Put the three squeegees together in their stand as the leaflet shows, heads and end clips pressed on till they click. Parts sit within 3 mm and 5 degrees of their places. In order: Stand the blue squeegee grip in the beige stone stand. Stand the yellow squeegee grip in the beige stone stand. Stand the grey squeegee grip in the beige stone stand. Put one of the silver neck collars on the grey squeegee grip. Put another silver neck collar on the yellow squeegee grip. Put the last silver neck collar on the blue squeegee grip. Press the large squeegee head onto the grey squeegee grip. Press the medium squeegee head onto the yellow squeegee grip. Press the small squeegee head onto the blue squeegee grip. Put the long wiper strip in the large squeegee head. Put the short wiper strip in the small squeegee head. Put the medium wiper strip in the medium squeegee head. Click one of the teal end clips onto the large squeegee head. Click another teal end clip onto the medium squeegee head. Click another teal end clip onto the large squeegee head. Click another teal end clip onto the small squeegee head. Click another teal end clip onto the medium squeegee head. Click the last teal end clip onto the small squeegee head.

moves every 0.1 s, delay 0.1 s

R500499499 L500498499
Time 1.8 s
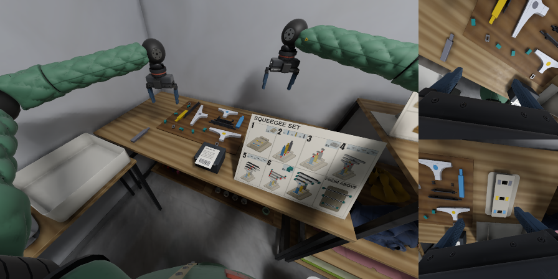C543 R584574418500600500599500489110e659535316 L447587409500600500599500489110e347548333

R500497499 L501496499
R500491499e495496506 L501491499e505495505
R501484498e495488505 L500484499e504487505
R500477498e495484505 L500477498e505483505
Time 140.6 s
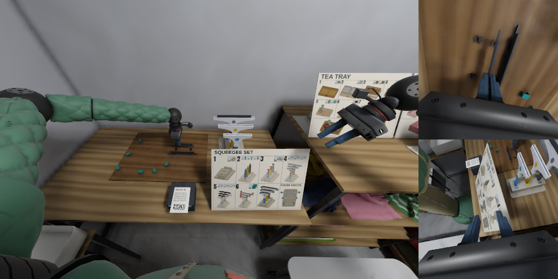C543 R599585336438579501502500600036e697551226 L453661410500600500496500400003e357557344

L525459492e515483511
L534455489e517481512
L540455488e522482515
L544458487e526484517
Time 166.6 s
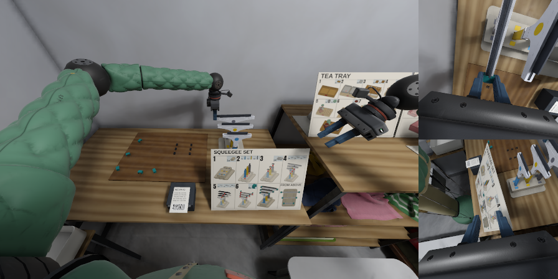C543 R598584336438579501502500600036e696551227 L510624429502600500499500400022e400542366

hold
hold
hold
L499499499500500500516
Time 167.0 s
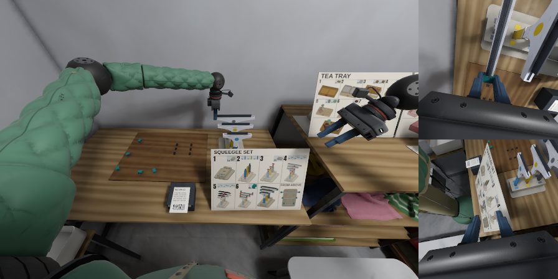C543 R598584336438579501502500600036e696551227 L511623429501600500499500400022e402542366

hold
hold
hold
L498495499
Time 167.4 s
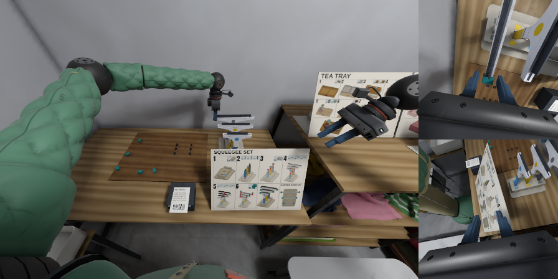C543 R598584336438579501502500600036e696551226 L511623429501600500499500400038e402542367

L498491499
L496484497500499500500e503494500
L491476493500498500500e498488498
L482471487501496500500
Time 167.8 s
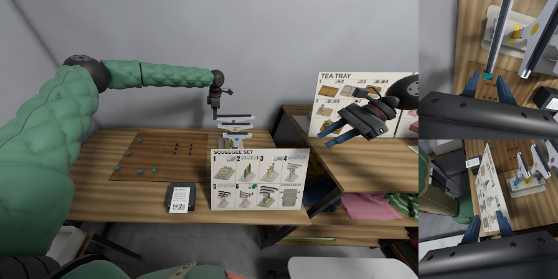C543 R598584336438579501502500600036e696551226 L510619428501600500500500400038e401540366

L471473479500495500500
L459483472500493500500
L451496467500492500500e457498481
L448510464499492500500e454503478
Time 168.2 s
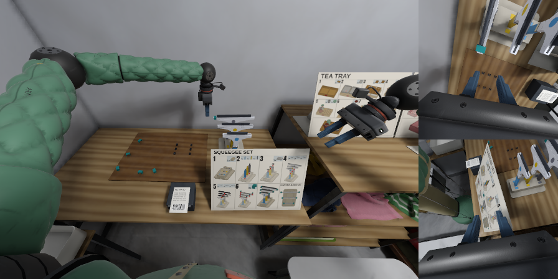C543 R598584336438579501502500600036e696551227 L496610418500600501508501400038e387534360

L447518463499492500500e456507477
L448525463499491501500
L448529463500491501500
L450531464500492500500
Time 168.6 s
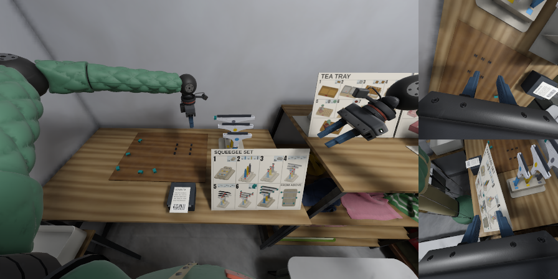C543 R599584336438579501502500600036e697551227 L474619403500600501521501402038e366535349

L450531465500492500500e460517470
L450533465499492500500e463515469
L451535465499491500500
L453536467500491500500
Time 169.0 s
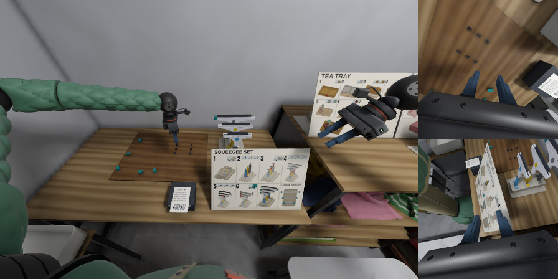C543 R599584336438579501502500600036e697551227 L453633389500600501533501405038e347542334

L452538467500492500500
L454538469500492500500e472518466
L458540470500492500500e478517470
L464539474500493500500e484515476
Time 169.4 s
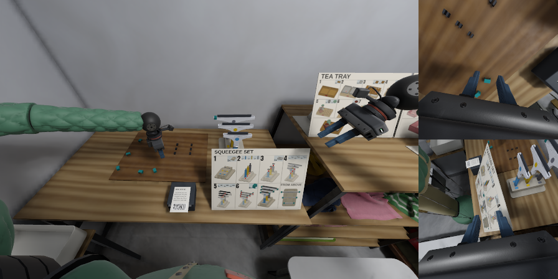C543 R599584337438579501502500600036e697551227 L434650376500600501544501410038e332551318

L472534479500494500500e488513483
L481525487500496500500e494510490
L489516493
L496508497500499500500
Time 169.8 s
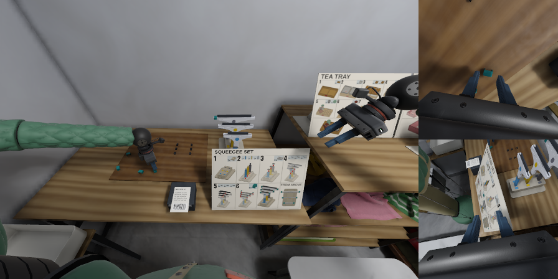C543 R599584337438579501502500600036e697551228 L424663368500600501551501414038e326556308

L499503498
hold
hold
hold
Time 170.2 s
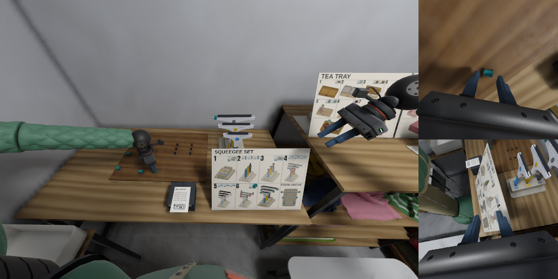C543 R599584337438579501502500600036e697551227 L423665368500600501551501414038e325557308

L499501499
L498504499
L498508498
L499510498
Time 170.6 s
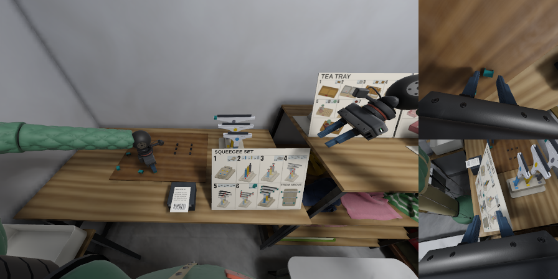C543 R599584337438579501502500600036e697551227 L423666368500600501551501414038e325557308

L499512498
L499511499500500500500
L500508499
L500505499
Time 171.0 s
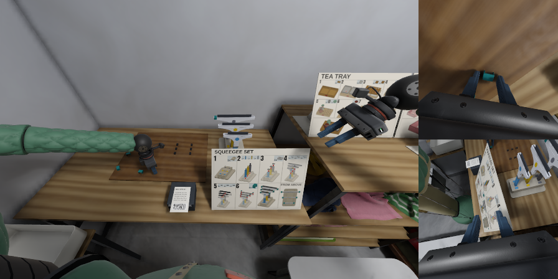C543 R599584337438579501502500600036e697551227 L423672367500600501551500414038e326559309

L499502499
hold
hold
hold
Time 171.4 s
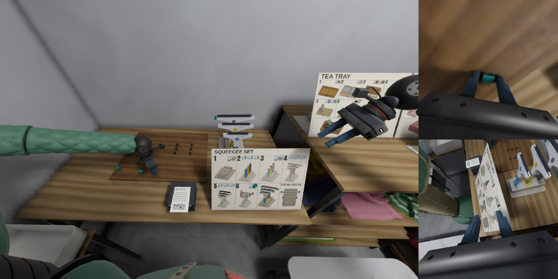C543 R599584337438579501502500600036e697551227 L423673367500600501551501414038e326560309

L500499499500500500462
hold
hold
L499499500
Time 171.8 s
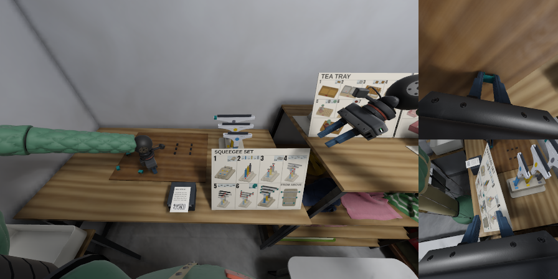C543 R599584337438579501502500600036e697551227 L423673367500600501551500414022e326560309

hold
hold
L500497499
L500492499
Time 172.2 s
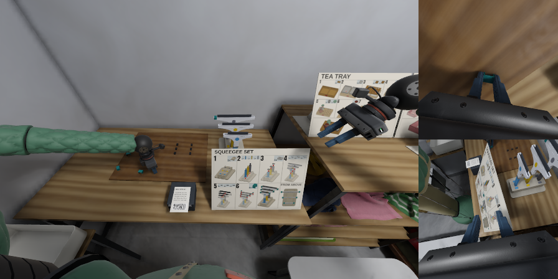C543 R599584337438579501502500600036e697551227 L423673368500600500551500414022e326560309

L504485501500501500500
L511477504500502500500
L521470508500504500500e512489519
L531464513500506500500e519486528
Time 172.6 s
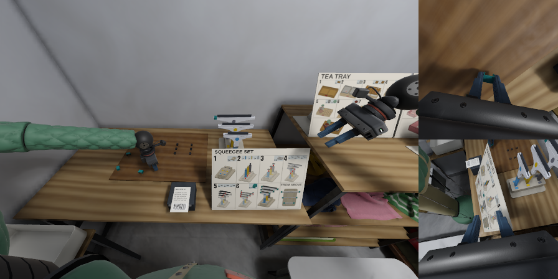C543 R599584337438579501502500600036e697551227 L426665369500600501550501413022e327558310

Re499496505 L541462518500508500500e526484537
L547463520500508500500e531485541
L549465521500508500500e536485543
L552465521500509500500e540484544
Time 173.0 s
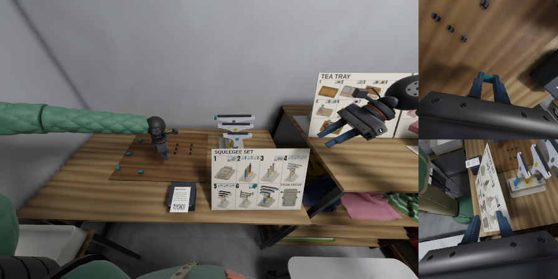C543 R599584337438579501502500600036e697551227 L444650377500600501540501408022e335551323

L553466522500509500500
L551470521500509500500
L551469522500509499500e545488537
L552469523500509499500e548487536
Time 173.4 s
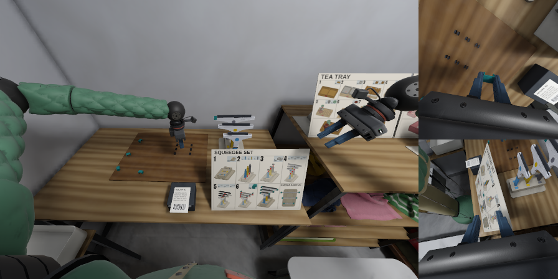C543 R599585336438579501502500600036e697551227 L466637386499600500527500404022e352546339

L553469523500509500500e550486534
L552471522501509500500e550489531
L554471523501509500500e553491530
L553473523500508499500e553492527
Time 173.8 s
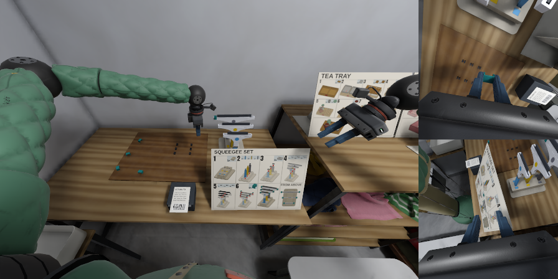C543 R599584336438579501502500600036e697551227 L489624396499600500514500401022e371538353

L550478522500508499500e552495524
L547484521501508499500e549500521
L537492516501506500500e543502517
L525500511501504500500
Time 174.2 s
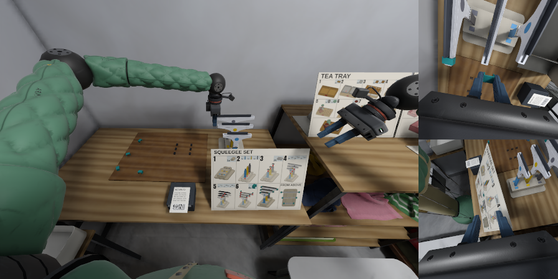C543 R598584336438579501502500600036e696551227 L511617406500600500502500400022e392535362

L515503506500503499500
L506504502
L500502500
L499500499501500500500
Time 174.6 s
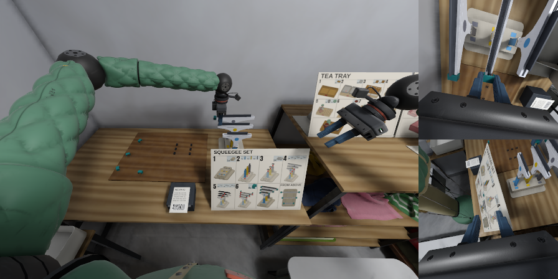C543 R598584336438579501502500600036e696551227 L516618408500600500498500400022e399536365

L499499498
hold
hold
L498500500
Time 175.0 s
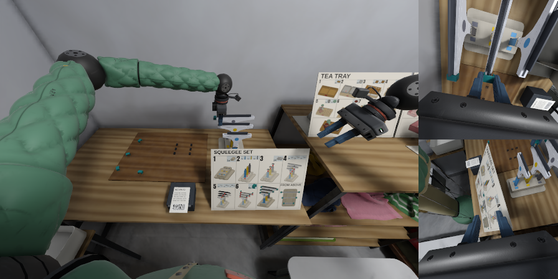C543 R598584336438579501502500600036e696551227 L517618408500600500498500400022e400537365

L497502500
L497504499
L498504498
L498504499
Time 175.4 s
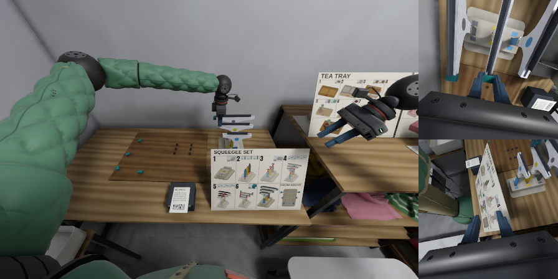C543 R598584336438579501502500600036e696551227 L516620408500600500498500400022e399537365

L499504499
L499505499499500499500
L499505499
L498504499500500499500
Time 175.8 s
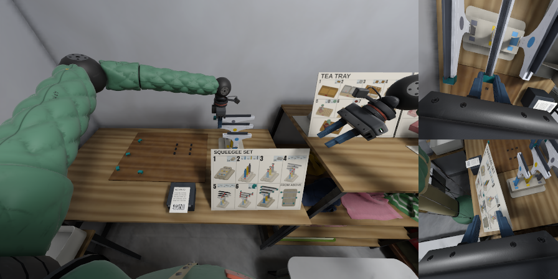C543 R598584336438579501502500600036e696551227 L516623408500600500498500400022e399539366

L497503499501500497500
L497504499500500496500
L497504499500500496500
L497505499500500495500e498507500
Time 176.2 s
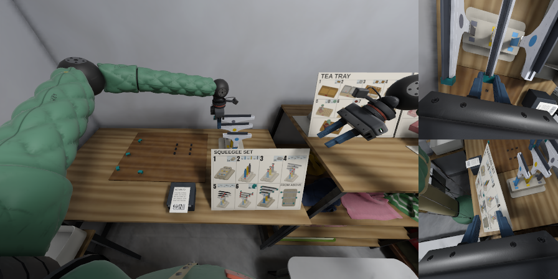C543 R598584336438579501502500600036e696551227 L515624409504600500498500400022e397541365

L498506499500500495500e497510500
L498507499500500496500e497511500
L498508498500500496500
L499508498500500496500
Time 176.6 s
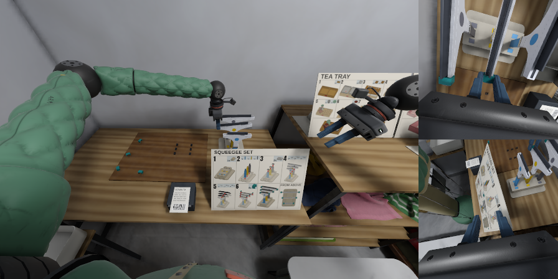C543 R598585336438579501502500600036e697551227 L515626409509600500498500400022e394543364

L500508498499500497500
L501508499
L501508498
L500499498500500500500
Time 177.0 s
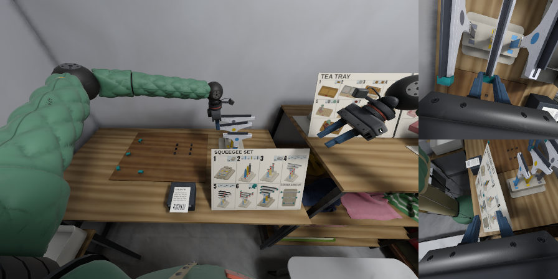C543 R599584337438579501502500600036e697551227 L514627409513599500498500400022e392545364

hold
hold
L500501498
hold
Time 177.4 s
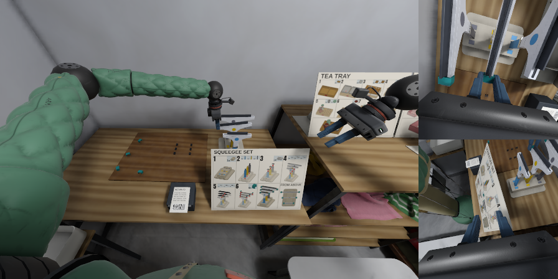C543 R598585336438579501502500600036e696551227 L514626409513599500498500400022e391545363

hold
L501498498500501502500
L503496498500501505500
L504494498500500507500
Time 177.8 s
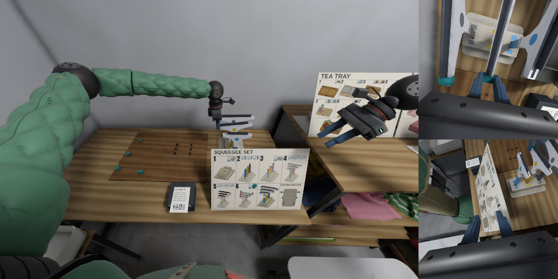C543 R598584336438579501502500600036e697551227 L515626409511599500498500400022e392544364

L503494498500500507500
L502495499500500506500
L501496499500500505500
hold
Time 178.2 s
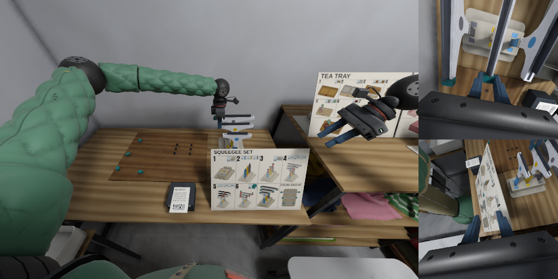C543 R598584336438579501502500600036e696551227 L516624409502600500498500400022e398541365

hold
hold
hold
L499499499500500501516
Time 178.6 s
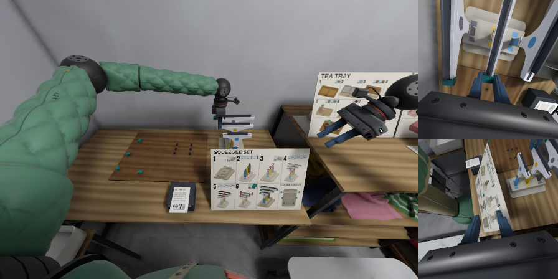C543 R598584336438579501502500600036e696551227 L516623408501600500498500400022e399540366

hold
hold
hold
L499498499
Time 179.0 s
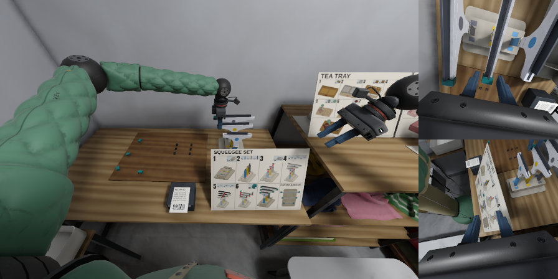C543 R598584336438579501502500600036e696551227 L516624408501600500498500400038e399540366

L499493499
L498488498
L493479496500497500500e497492498
L485473494500493499500e491486495
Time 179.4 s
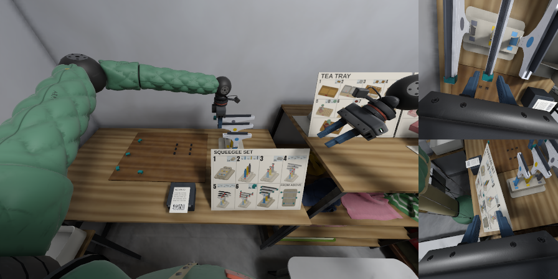C543 R598584336438579501502500600036e696551227 L516621408500600500498500400038e399539365

L473471490500489499500e478486490
L461476484500486500500
L449487480500483500500
L442500478500482500500e455501478
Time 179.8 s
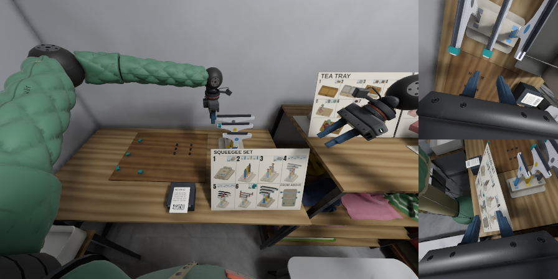C543 R598584336438579501502500600036e696551227 L503610403501600500516500401038e388532360

L438511477499481500500e451505474
L439517476499481500500e453511473
L441521476500481501500e455515472
L440524476500481501500e455516469
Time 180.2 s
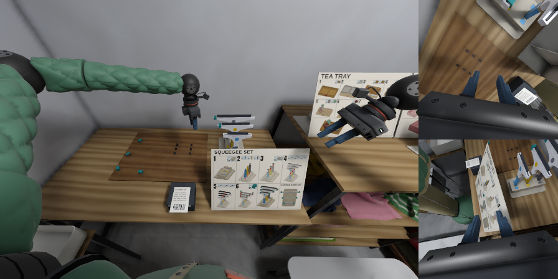C543 R598584336438579501502500600036e697551227 L482614395501600500539500408038e366533348

L442526477499481500500e457516467
L442528477499481500500e459517465
L443530477500481500500e461518463
L443531477500481500500e463519461
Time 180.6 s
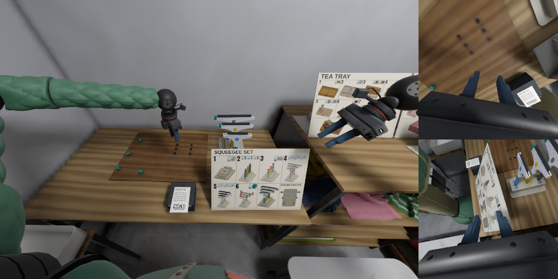C543 R599584336438579501502500600036e697551227 L454627385501600500566500425038e345540333

L443531478500481500500e466520460
L444532478500481501500e470519461
L446533478500481501500e473518461
L447535479500481500500e475517460
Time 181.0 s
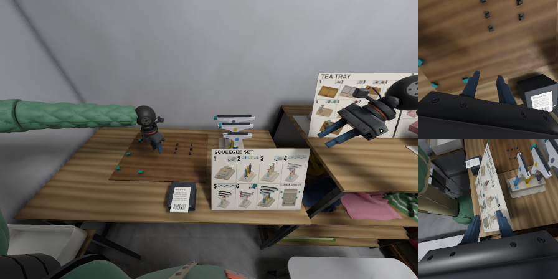C543 R599584337438579501502500600036e697551227 L430642375500600501585500447038e329548314

L449537480500482500500
L454537482500483500500
L462534485500486500500
L473528489500489500500
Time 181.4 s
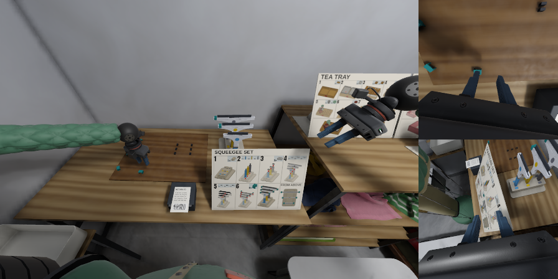C543 R599585337438579501502500600036e697551228 L410658368500600500596500471038e319555296

L484520493500493500500
L493511496
L498503499500499500500
hold
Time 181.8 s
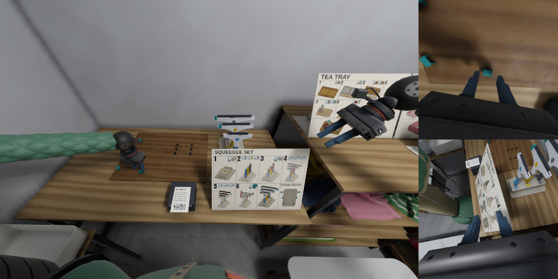C543 R599585337438579501502500600036e697551228 L404666366501600500598499479038e316558290

hold
L500499499
L500499499
L501499499
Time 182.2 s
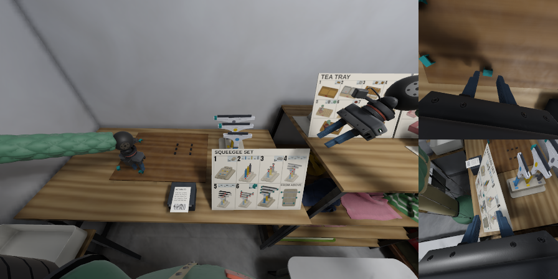C543 R599585337438579501502500600036e697551228 L404666366501600500598499480038e316558290

hold
hold
hold
L500501499
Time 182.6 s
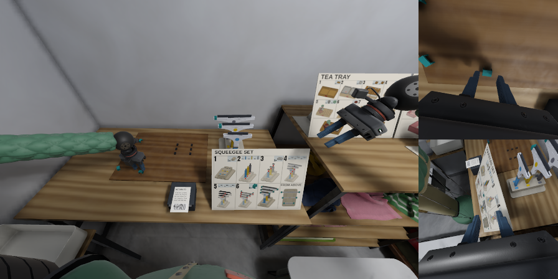C543 R599585337438579501502500600036e697551228 L404666366500600500598500480038e316558290

L500504499500499500500
L499507499500498500500
L499510499500497500500
L499511499500496500500e504500510
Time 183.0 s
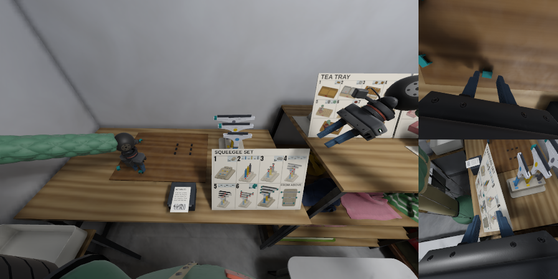C543 R599585337438579501502500600036e697551228 L404668366500600500598500482038e317559291

L500511499500496500500
L500508499
L500505499500499500500
L500502499
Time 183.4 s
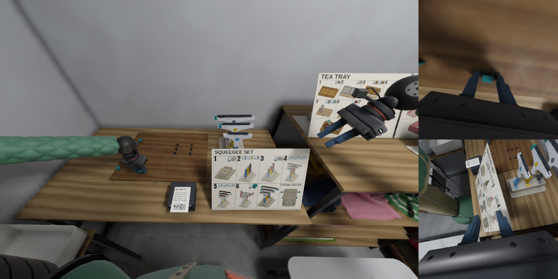C543 R599585337438579501502500600036e697551228 L404673365500600500599500486038e318559293

hold
hold
hold
L500499500500500500462
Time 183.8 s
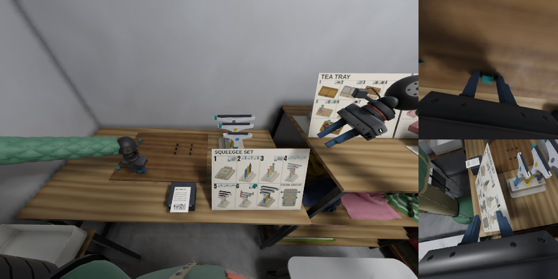C543 R599584337438579501502500600036e697551228 L404673365500600500599500486038e318559294

hold
hold
hold
hold
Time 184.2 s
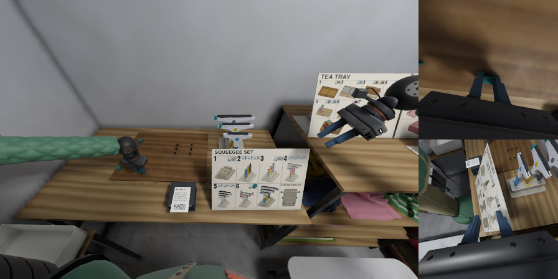C543 R599585337438579501502500600036e697551228 L404674366500600500599500486023e318559294

hold
L500496499
L500492499
L505485500501502500500
